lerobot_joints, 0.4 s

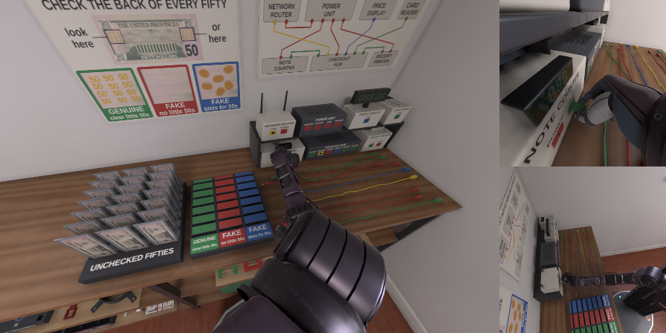R joints 7 33 38 73 -19 -69 107, 329 -677 44, 44 -39 -81, -67 -74 -1, 4, tips 10 29 104, 13 53 106, 5 38 53, -8 36 47, -18 35 43. Torso joints 700. Base. Head -52 45. Camera 99 -67 624, 44 -56 -71, -79 -61 0
{"j1.pos": 6.7, "j2.pos": 33.5, "j3.pos": 38.1, "j4.pos": 72.5, "j5.pos": -18.6, "j6.pos": -69.4, "j7.pos": 107.1, "grip.pos": 5, "thumb_x.pos": 9.9, "thumb_y.pos": 28.8, "thumb_z.pos": 104.0, "index_x.pos": 12.6, "index_y.pos": 53.2, "index_z.pos": 106.3, "middle_x.pos": 5.3, "middle_y.pos": 37.6, "middle_z.pos": 52.9, "ring_x.pos": -8.2, "ring_y.pos": 35.8, "ring_z.pos": 47.3, "little_x.pos": -18.2, "little_y.pos": 34.8, "little_z.pos": 42.7, "t1.pos": 699.9, "forward.pos": 0.0, "left.pos": 0.0, "turn_left.pos": 0.0, "pan.pos": -52.1, "tilt.pos": 44.9}

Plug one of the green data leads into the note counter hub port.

{"j1.pos": 4.7, "j2.pos": 33.0, "j3.pos": 38.8, "j4.pos": 76.0, "j5.pos": -17.6, "j6.pos": -71.0, "j7.pos": 106.3, "grip.pos": 35, "thumb_x.pos": 11.6, "thumb_y.pos": 11.1, "thumb_z.pos": 103.9, "index_x.pos": 12.6, "index_y.pos": 69.9, "index_z.pos": 104.3, "middle_x.pos": 5.3, "middle_y.pos": 37.1, "middle_z.pos": 55.8, "ring_x.pos": -8.2, "ring_y.pos": 34.8, "ring_z.pos": 50.4, "little_x.pos": -18.2, "little_y.pos": 33.3, "little_z.pos": 46.7, "t1.pos": 699.4, "forward.pos": 0.1, "left.pos": 0.0, "turn_left.pos": 0.0, "pan.pos": -51.9, "tilt.pos": 44.9}
